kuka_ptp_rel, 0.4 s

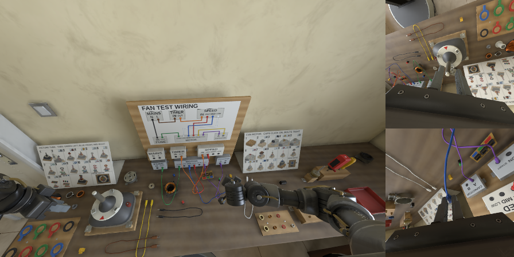R joints 34 40 -80 116 -10 -95 126, 453 -257 171, 58 -32 -74, 61 78 14, 11. L joints 110 89 -114 138 -76 -7 110, 326 449 352, 17 -10 -98, 47 88 0, 28. Torso joints 921. Base. Camera 133 -6 864, 74 -6 -67, -7 -100 0

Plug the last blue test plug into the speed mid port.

R: PTP_REL {A1 14.63, A2 -0.95, A3 -9.50, A4 -2.16, A5 -11.21, A6 11.95, A7 1.71}
R: GRIP(0.0)
L: PTP_REL {A1 0.10, A2 0.07, A3 0.09, A4 0.37, A5 -0.18, A6 -0.02, A7 0.32}
